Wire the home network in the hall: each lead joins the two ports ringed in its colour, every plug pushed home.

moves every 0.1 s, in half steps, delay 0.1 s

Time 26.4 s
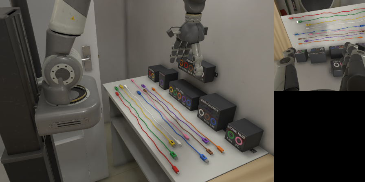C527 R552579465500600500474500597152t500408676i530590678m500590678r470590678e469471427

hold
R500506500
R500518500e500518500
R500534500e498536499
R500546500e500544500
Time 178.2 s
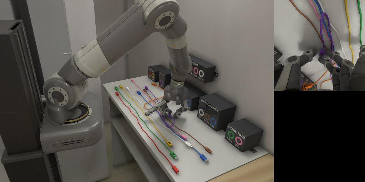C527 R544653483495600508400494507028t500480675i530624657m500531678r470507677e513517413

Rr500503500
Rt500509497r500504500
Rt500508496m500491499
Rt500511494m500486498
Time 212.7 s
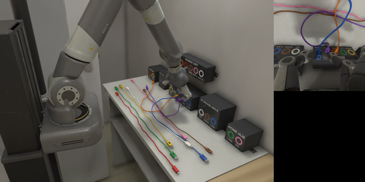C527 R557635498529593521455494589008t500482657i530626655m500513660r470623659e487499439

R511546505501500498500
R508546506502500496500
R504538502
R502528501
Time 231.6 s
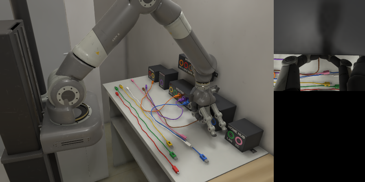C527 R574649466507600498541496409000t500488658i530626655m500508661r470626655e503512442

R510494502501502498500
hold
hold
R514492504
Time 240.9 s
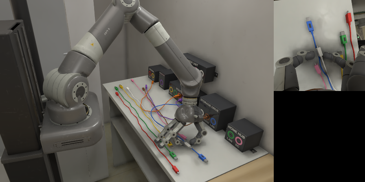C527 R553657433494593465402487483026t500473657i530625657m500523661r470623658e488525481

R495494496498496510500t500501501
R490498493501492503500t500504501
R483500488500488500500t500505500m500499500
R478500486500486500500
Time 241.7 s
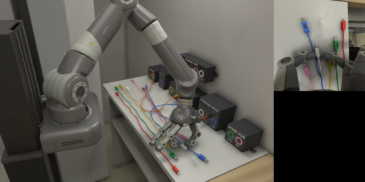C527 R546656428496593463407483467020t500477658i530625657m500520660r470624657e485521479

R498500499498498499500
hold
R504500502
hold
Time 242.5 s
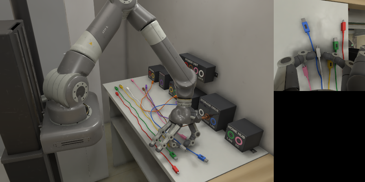C527 R547656428499593463408485465019t500477658i530625657m500520660r470624657e484520479

R501500498506484487500
R502500501505486489500
R502500501503492493500
hold
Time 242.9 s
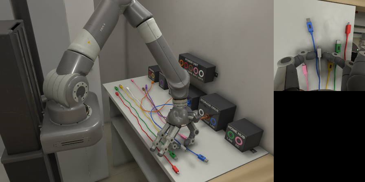C527 R547656428510594466411493455019t500477658i530625657m500520660r470624657e482516476

hold
hold
Rt500503500m500496500
Rm500495500
Rt500504500m500495500
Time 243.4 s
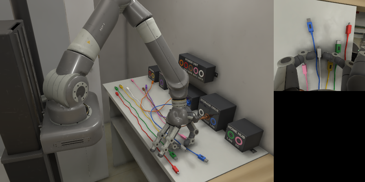C527 R547656428510594466411494455016t500478658i530625657m500518660r470624657e482515476

Rt500504500m500495500
Rt500504500m500495500
Rt500504500m500495500
Rt500504500m500498500
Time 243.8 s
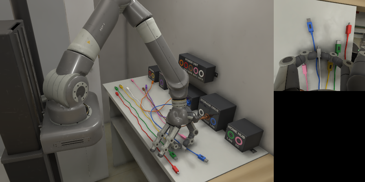C527 R547656428510594466411494455007t500482658i530625657m500513660r470624657e482515476

Rt500501498i500499501m500497498r500499501
R500500500t500502498i500497503m500495497r500497503
Rt500503498i500495504m500493497r500496504
Ri500495504r500494505
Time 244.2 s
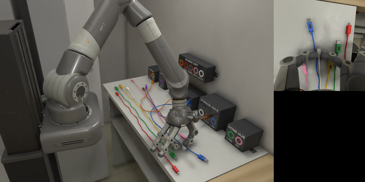C527 R547656428510594466411494455005t500483658i530623658m500512660r470623658e482515476

Ri500496503r500492506
Rt500504498i500493505m500493497r500493506
Ri500492506m500493496r500492505
Rt500505497i500492506m500492495r500494504
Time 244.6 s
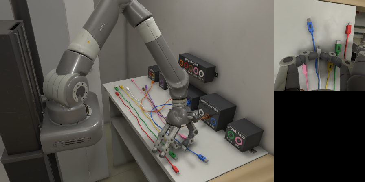C527 R547656428510594466411494455005t500483658i530616664m500511660r470615665e481515476

Rt500506497i500508494m500491495r500505496
Ri500508494r500508494
Ri500508494r500508494
Ri500505495r500508494
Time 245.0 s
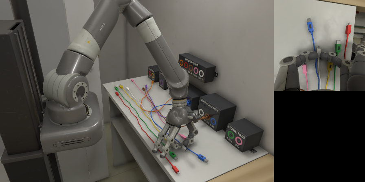C527 R547656428510594466411493455004t500483658i530619662m500511660r470618662e481515476

Ri500505496r500507494
hold
Ri500503497r500503497
hold
hold
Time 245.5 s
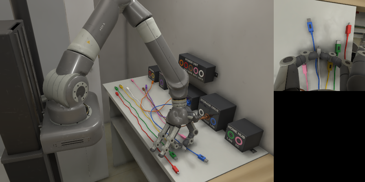C527 R547656428510594466411494455004t500483658i530622660m500511660r470624657e481515476

hold
R500494491500504500500
R499488482500508500500
R496492470500514500500
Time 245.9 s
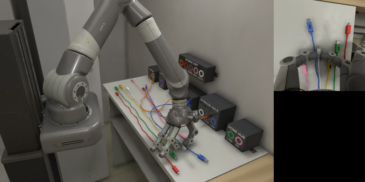C527 R547655427510594466410494457004t500483658i530620661m500511660r470625657e481515475

R495498463500516500500
R498508471500512500500
R498514484500508500500
R500510496499504502500
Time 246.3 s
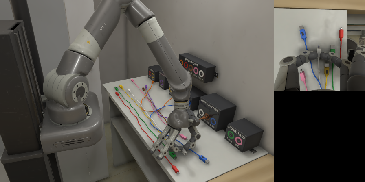C527 R546655420506594466406494466004t500483658i530620661m500511660r470625657e485516474

hold
R498502499500500500500
hold
hold
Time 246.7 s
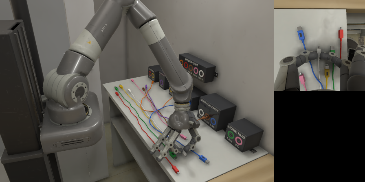C527 R546656420505594466406493467005t500483658i530620661m500511660r470625657e485516474

R500502500t500504498i500502498m500493497r500502498
Rt500501499i500501499m500498499r500501499
Rt500499500i500501500m500501500r500501500
Rt500498500m500502500
Rt500496500m500504500
Rt500495500i500501500m500505500
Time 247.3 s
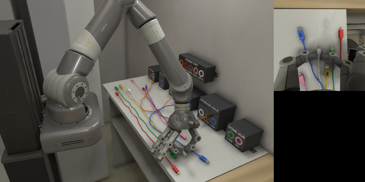C527 R546656420505594465406493467008t500482658i530619661m500513660r470625657e485516474

Rt500494500i500503498m500508500
Rt500497500i500503497m500506500
Ri500503497
hold
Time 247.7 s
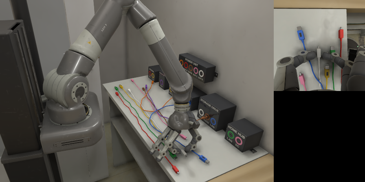C527 R546656420505594465406493467020t500477658i530622659m500520660r470625657e485516474

Ri500502498
hold
R500498500
R500488500
R500474500
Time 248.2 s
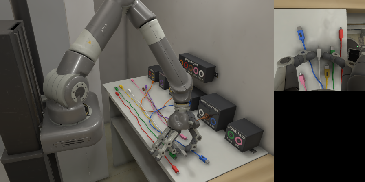C527 R546655420505594465406493467020t500477658i530624657m500521660r470625657e485516474

R494464508501496498500
R491460516502490496500
R491466520501490498500
R491478520501494498500e471480496
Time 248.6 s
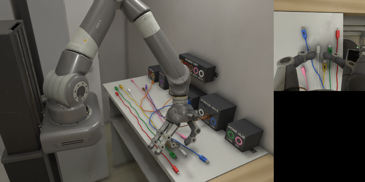C527 R545647423509594467408495462020t500477658i530624657m500521660r470625657e477510472

R493488515e482488496
R497494507
R501498503
hold
